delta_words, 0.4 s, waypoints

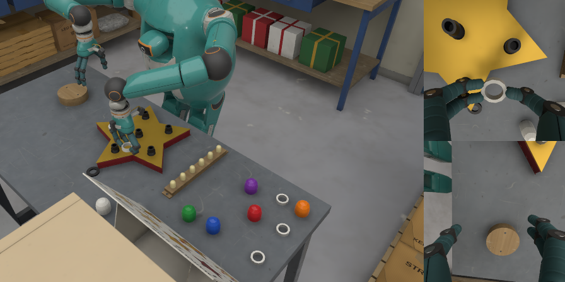R -452 805 1312, 0 100 0, -48 0 -88, 115, tips 0 -67 145, 12 65 147, -12 66 147. L -267 871 953, 1 100 1, 68 0 -73, 32, tips 0 25 129, 12 -24 131, -12 -23 130. Base. Camera 948, 1 66 75, 100 -1 0

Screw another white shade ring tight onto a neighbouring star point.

R up 1 near 1 tipaway 0 open 1t500501501i500500500m500499500 L left 55 down 10 away 35 ccw 27 close 14t500491496i500509496m500508497 B499500500
